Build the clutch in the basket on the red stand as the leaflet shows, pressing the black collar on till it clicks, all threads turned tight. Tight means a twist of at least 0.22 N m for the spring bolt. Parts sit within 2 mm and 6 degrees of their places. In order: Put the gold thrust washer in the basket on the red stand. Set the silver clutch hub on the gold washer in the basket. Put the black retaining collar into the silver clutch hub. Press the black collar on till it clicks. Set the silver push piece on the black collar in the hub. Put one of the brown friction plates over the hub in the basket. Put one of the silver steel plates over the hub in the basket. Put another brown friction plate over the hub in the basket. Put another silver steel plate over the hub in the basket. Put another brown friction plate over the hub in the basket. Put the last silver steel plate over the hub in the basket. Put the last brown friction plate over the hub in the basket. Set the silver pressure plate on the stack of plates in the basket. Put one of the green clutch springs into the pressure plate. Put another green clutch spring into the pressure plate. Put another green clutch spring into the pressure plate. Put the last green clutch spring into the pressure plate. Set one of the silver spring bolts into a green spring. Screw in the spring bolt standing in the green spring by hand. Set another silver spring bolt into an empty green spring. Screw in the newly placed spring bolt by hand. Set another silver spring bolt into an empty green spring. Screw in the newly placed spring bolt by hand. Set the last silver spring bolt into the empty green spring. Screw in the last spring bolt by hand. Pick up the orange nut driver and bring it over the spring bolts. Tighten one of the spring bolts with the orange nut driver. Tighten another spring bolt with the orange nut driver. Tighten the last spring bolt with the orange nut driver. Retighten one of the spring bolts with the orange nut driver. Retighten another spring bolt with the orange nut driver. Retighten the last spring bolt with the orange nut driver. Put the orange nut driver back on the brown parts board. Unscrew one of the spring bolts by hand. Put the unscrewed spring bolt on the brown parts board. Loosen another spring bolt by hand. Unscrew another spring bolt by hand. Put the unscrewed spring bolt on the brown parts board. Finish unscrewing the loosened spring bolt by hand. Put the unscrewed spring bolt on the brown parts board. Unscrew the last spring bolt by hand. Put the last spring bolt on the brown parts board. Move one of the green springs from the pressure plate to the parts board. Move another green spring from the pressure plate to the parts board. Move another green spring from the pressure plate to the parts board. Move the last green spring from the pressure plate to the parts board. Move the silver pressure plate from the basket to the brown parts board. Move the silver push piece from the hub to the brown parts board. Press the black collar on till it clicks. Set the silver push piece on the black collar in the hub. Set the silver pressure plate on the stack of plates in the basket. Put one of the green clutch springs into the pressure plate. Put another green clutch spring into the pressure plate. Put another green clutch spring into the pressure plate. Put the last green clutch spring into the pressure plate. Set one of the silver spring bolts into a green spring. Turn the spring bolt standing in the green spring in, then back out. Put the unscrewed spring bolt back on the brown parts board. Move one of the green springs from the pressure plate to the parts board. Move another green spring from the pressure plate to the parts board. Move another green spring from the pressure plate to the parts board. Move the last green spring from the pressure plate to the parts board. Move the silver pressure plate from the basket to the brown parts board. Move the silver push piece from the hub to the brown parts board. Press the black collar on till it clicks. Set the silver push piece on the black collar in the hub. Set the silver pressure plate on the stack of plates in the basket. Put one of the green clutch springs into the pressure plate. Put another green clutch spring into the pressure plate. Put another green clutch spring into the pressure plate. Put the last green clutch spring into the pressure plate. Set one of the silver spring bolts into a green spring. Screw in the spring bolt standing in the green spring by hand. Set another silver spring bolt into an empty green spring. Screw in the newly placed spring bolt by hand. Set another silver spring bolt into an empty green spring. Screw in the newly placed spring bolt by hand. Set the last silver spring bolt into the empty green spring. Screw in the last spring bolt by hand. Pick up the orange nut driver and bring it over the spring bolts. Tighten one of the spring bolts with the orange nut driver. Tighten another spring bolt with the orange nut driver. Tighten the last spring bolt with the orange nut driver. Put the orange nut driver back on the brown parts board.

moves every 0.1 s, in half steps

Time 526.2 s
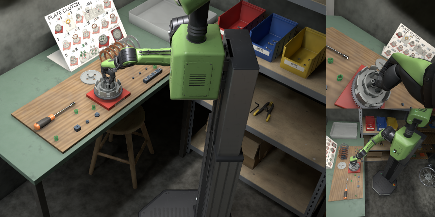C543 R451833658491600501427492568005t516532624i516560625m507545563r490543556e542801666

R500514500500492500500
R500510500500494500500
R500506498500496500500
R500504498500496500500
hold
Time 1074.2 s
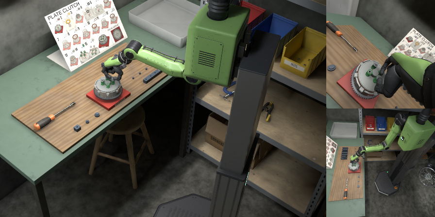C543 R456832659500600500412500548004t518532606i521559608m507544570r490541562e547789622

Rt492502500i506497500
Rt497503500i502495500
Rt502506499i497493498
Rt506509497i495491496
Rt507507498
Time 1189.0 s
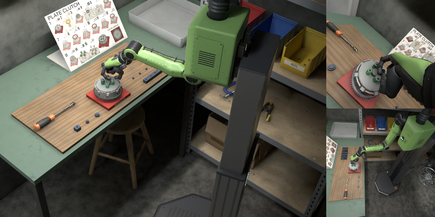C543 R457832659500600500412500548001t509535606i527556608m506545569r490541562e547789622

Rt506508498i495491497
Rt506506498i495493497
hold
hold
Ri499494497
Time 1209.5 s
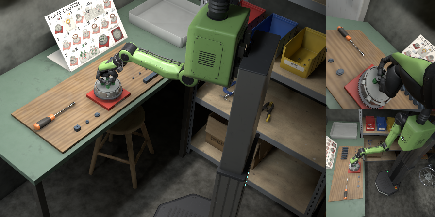C543 R450832652499600500408499539000t511537607i525552609m506545569r490541561e542788618

Rt506505497
Rt507506497i496494496
Ri496494495
Rt507506496
Rt507506496i498494496
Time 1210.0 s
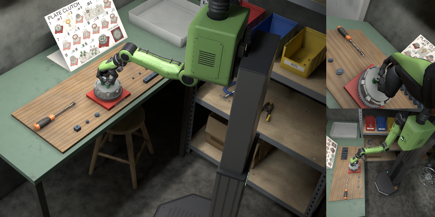C543 R451832653499600500408499539000t514536607i521553608m506545570r490541562e542788618

hold
Rt504498500i498502500
Rt504497500i499505501
Rt504496500i499507501
Rt501498499i501505500
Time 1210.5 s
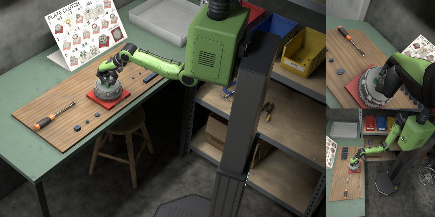C543 R451832652499600500408499539003t518533606i518558608m506545570r490541562e542788618

Rt495499500i504501500
Rt491501500i508498500
Rt490502500i507496500
Rt495503500i504496499
Rt501505499i499494498
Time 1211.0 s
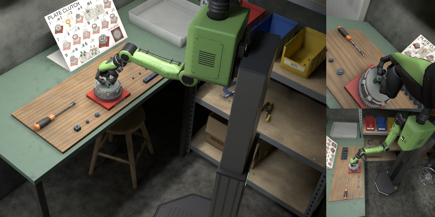C543 R451832652499600500408499539000t508535606i527555608m506545570r490541562e542788618

Rt506508498i496492497
Rt506508498i495491497
Rt506505498i496493497
hold
Rt506506497
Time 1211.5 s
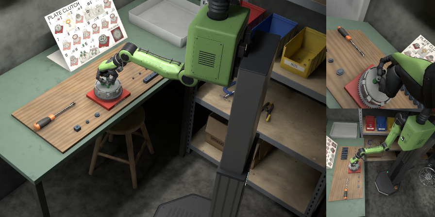C543 R450832652499600500408499539000t511536607i526552608m506545570r490541562e542788618

Rt507506497
Ri495494495
Rt508506496
Ri495494495
Ri498493495
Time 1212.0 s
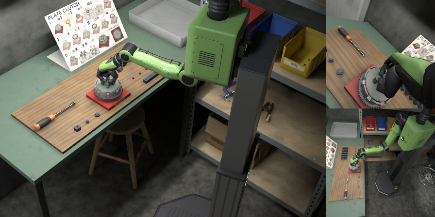C543 R451832652499600500408499539000t516534607i519554608m506545570r490541562e542788618

Rt505508496
Rt502500499i500502500
Rt502498499i500505500
Rt501498499i500505500
Rt497498500i503503500
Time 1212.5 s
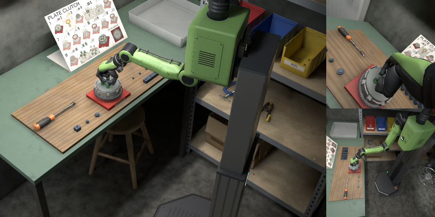C543 R451832652500600500408499539004t518533606i519558608m506545570r490541562e542788618

Rt492500500i506500500
Rt490502501i508497500
Rt493503500i505496500
R500500500t498504500i501495499
Rt504507498i497493497
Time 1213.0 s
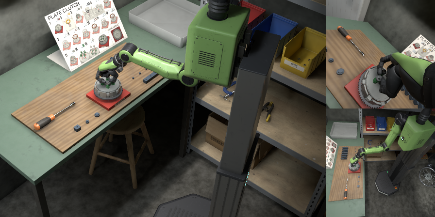C543 R451832652499600500408499539000t509536606i526554608m506545570r490541562e542788618

Rt506509497i495491496
Rt507505498
hold
hold
Rt506505497i495494496
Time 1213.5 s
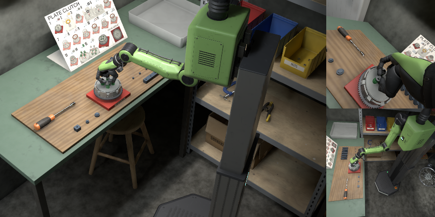C543 R451832652499600500408499539000t512536607i526552608m506545570r490541562e542788618

Rt507506497
Rt507506496
Rt506507496i498493496
Rt506508496
hold
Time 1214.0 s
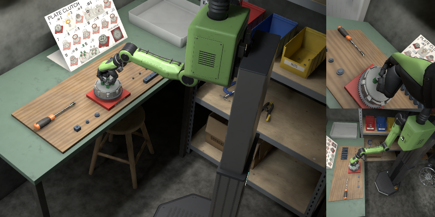C543 R451832652499600500408499539000t516534607i519554609m506545570r490541562e542788618

Rt502500499i499501499
Rt502499498i499504499
Rt501498499i499506499
Rt499498500i502504500
Rt494499500i505501500
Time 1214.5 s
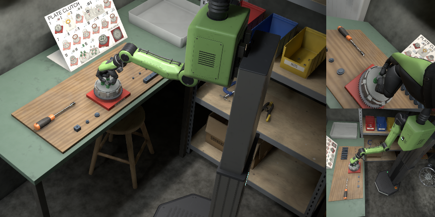C543 R451832652500600500408499539004t517532606i520559608m506545570r490541562e542788618

Rt491501500i508498500
Rt491502500i506497500
Rt496503500i503495500
Rt502506499i499493498
Rt506509498i495491497
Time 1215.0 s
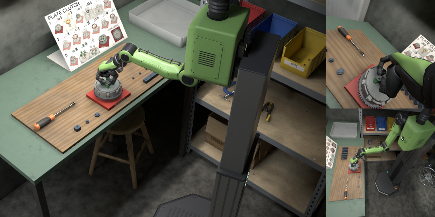C543 R451832652499600500408499539000t510537606i526553607m506545570r490541562e542788618

Rt507507499i495493497
hold
Rt506505497
Rt506506496
Rt506506496i498494496
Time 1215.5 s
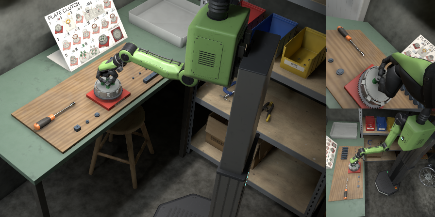C543 R451832652499600500408499539000t512536607i523553609m506545570r490541562e542788618

Rt507506496
Ri498494496
Ri498494496
Rt506507496
Rt504498500i498501500
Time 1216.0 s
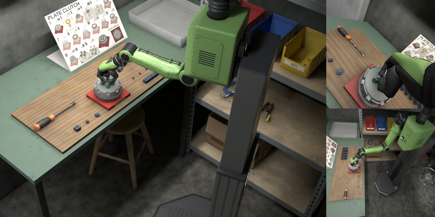C543 R451832653499600500408499539000t514536606i519553608m506545570r490541562e542788618

Ri499504500
Rt504496499i499506500
Rt501498499i500505500
Rt497499500i504502500
Rt492501500i507499500
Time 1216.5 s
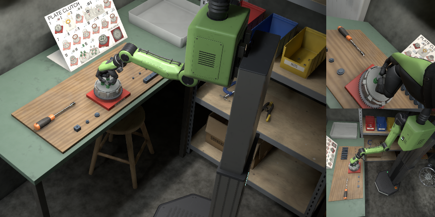C543 R451832652499600500408499539004t516533606i521559608m506545570r490541562e542788618

Rt491502500i508497500
Ri504496500
Rt499504500i500494499
Rt504507499i496492498
Rt506509498i495491497
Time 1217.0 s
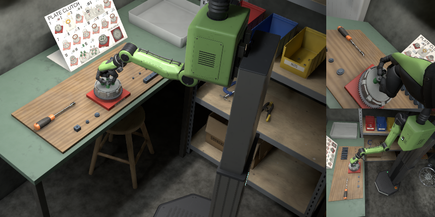C543 R450832652499600500408499539000t510537606i526552608m506545570r490541562e542788618

Rt506505498i496494497
hold
Rt507505497
Ri496494495
Rt507506496
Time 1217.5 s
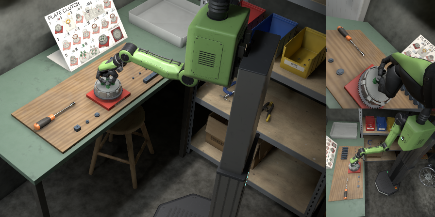C543 R451832652499600500408499539000t513535607i523554609m506545570r490541562e542788618

Rt507507496
hold
Rt505508496i499493496
hold
Rt502500499i498502499
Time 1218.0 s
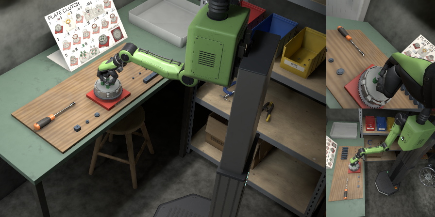C543 R451832652499600500408499539000t517534607i519554608m506545570r490541562e542788618

Rt502498499i500505500
hold
Rt498498500i502503500
Rt493500500i506500500
Rt490501500i508498499
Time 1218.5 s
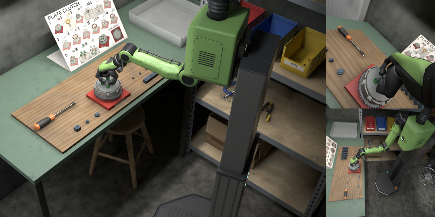C543 R451832652499600500408499539004t514533606i523558608m506545570r490541562e542788618

Rt491502500i506497500
Rt497503500i502495499
Rt503506499i497493498
Rt507509498i495491497
Rt507506498
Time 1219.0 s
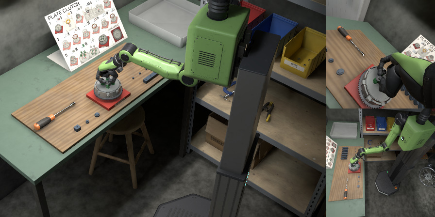C543 R450832652499600500408499539000t510537606i525553608m506545570r490541562e542788618

hold
Rt506505497i496494496
Rt507506497
hold
Rt507507496i497493495
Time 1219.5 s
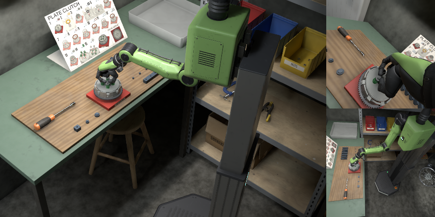C543 R451832652499600500408499539000t513535607i523554609m506545570r490541562e542788618

Ri497493495
Rt506507495
Ri500493496
Rt502500499i500501499
Rt502499499i500504500
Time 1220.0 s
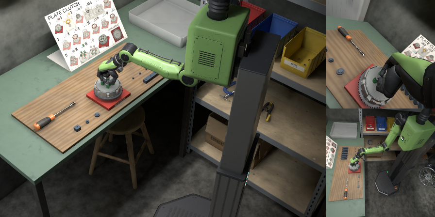C543 R451832652499600500408499539000t517534606i519554608m506545570r490541562e542788618

Rt502498499i500505500
Rt499498500i501504500
Rt495499500i504501500
Rt491501500i507498500
Rt491502500i507497500
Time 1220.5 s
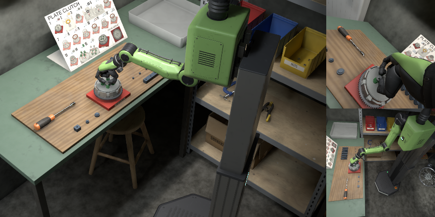C543 R451832652499600500408499539003t512533606i524558608m506545570r490541562e542788618

Rt495503500i504496499
Rt500505499i499494498
Rt505508498i495492497
Rt506508498i495491497
Rt506505499i496493497
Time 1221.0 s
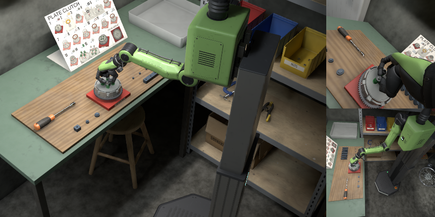C543 R450832652499600500408499539000t510537606i525552608m506545570r490541562e542788618

Rt507505498i497494496
hold
Rt507506496i497494495
hold
Rt507506496i497494496
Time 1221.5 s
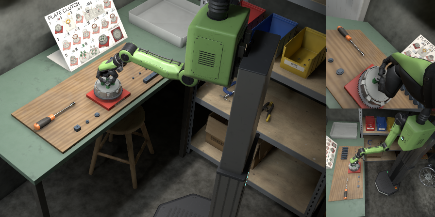C543 R451832652499600500408499539000t513536606i522553608m506545570r490541562e542788618

hold
Rt507506496
hold
Rt504498500i499503500
Rt504496500i498506500
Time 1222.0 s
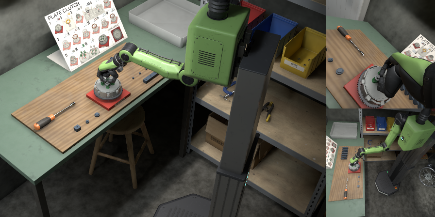C543 R451832653500600500408499539000t516535606i519554608m506545570r490541562e542788618

Rt503496500i499506500
Rt498498500i503503500
Rt493500500i507500500
Rt491502500i508497500
Rt493503500i505496500
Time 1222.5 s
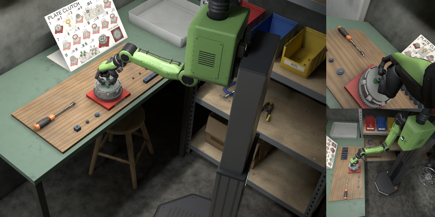C543 R451832652499600500408499539002t510533606i526557608m506545570r490541562e542788618

Rt498504499i500495499
Rt503507499i496493498
Rt506508498i495491497
Rt506505499i496493497
Rt506505498
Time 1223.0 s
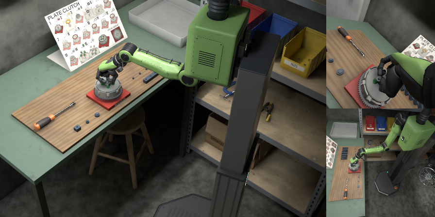C543 R450832652499600500408499539000t510537607i525553609m506545570r490541562e542788618

Rt506505497
Rt507506497
Ri497494495
Rt507506496
Rt507506496
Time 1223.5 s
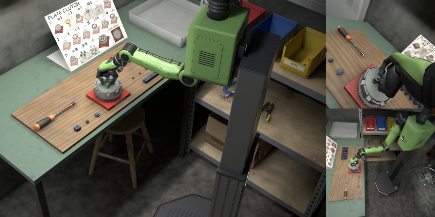C543 R451832652499600500408499539000t513536607i521553608m506545570r490541562e542788618

R500502498i499494496
Rt506507496
Rt504498500i498502500
Rt504497500i498505500
Rt504496500i498506500
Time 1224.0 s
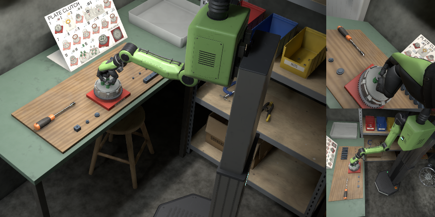C543 R451832652500600500408500539002t518534606i519556608m506545570r490541562e542788618

Rt499498500i501504501
Rt494500500i505501500
Rt491501500i508498500
Rt492502500i507497500
Rt496503500i503495500
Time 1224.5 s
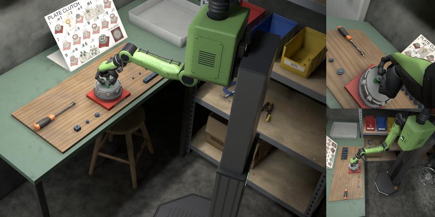C543 R451832652499600500408499539002t509534606i527556608m506545570r490541562e542788618

Rt501506499i498493498
Rt506508498i495491497
Rt507507498i495493497
hold
Rt507506497
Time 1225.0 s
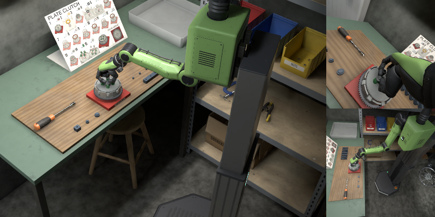C543 R451832652499600500408499539000t512536607i523554609m506545570r490541562e542788618

hold
Rt506507496i498493495
hold
Rt506507495i498493495
hold
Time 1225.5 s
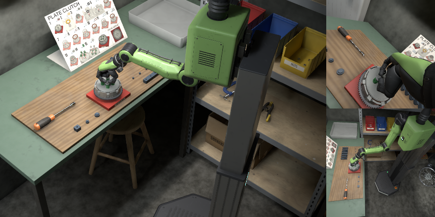C543 R451832652499600500408499539000t516535607i520554609m506545570r490541562e542788618

hold
Rt502500499i499501499
Rt502499499i499503500
Rt502498499i499505500
Rt500498500i500504500
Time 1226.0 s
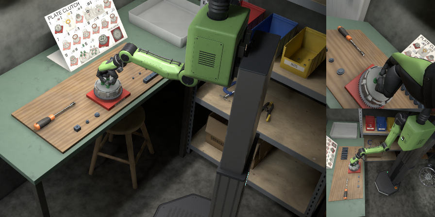C543 R451832652499600500408499539003t519533606i518558608m506545570r490541562e542788618

Rt496499500i504502500
Rt492501500i507499500
Rt491502500i508497500
Rt494503500i505496500
Rt499504500i500494499
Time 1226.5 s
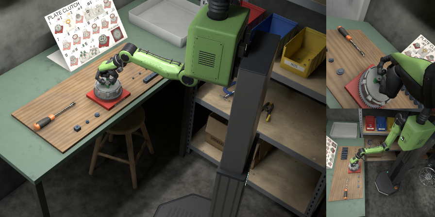C543 R451832652499600500408499539000t509535606i527555608m506545570r490541562e542788618

Rt504507498i496492497
Rt506509498i495491496
Rt506506499
Rt506505498
Rt506505497
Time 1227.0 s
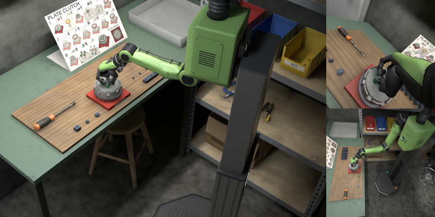C543 R451832652499600500408499539000t511537607i526552609m506545570r490541562e542788618

Rt507505496i495494495
Rt507506496
Rt507506496
Rt506507496i497493495
Rt505508496
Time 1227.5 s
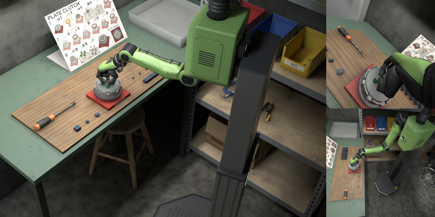C543 R451832652499600500408499539000t516535607i519554609m506545570r490541562e542788618

Rt505508496i499493496
Rt502500499i500502499
Rt502498499i499505500
Ri500505500
Rt497498500i502503500
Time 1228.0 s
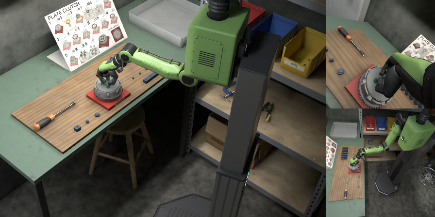C543 R451832652499600500408499539004t518533606i519558608m506545570r490541562e542788618

Rt493500500i506500500
Rt491501500i508497500
Rt492502500
Rt497504500i502495499
Rt503507499i498493498
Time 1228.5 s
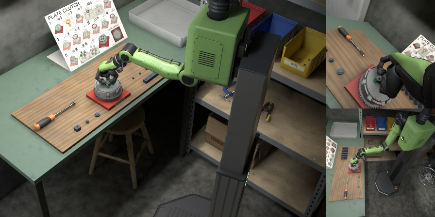C543 R451832652499600500408499539000t508535606i527554608m506545570r490541562e542788618

Rt506509498i495491497
Rt507506498
Ri496494496
hold
Rt506505497
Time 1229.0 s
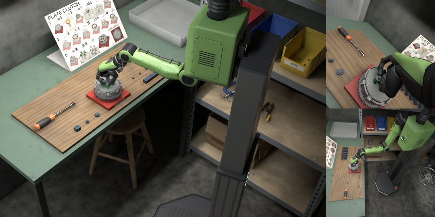C543 R450832652499600500408499539000t511537607i525553609m506545570r490541562e542788618

Rt507506496i496494495
Rt508506496
Ri496493495
Rt507507496
Ri499493496
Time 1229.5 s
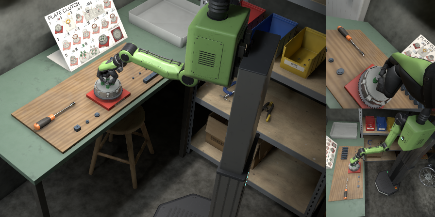C543 R451832652499600500408499539000t516535607i519554608m506545570r490541562e542788618

Rt502500499i499501499
Rt502499499i500504500
Rt501498499i499505500
Rt499498500i501504500
Rt495499500i504501500
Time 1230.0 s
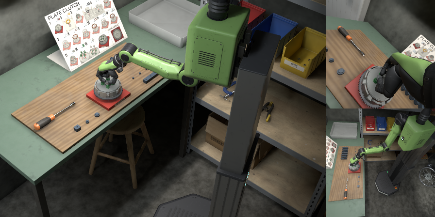C543 R451832652499600500408499539004t517533606i519559608m506545570r490541562e542788618

Rt492501500i508498500
Rt491502500i507497500
Rt495503500i504496499
Rt500505499i499494498
Rt505508498i496491497
